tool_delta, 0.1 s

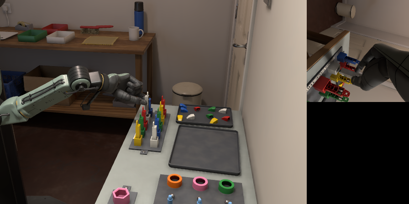R -33 517 1127, 89 43 -15, 16 0 99, 4, tips 20 40 148, 21 71 150, 8 54 76, -13 52 67. Base. Camera 617, 0 42 91, 100 -1 0

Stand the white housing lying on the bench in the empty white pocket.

R501500500500500500496t501508498i501494498m500500500r500500500 B500500500
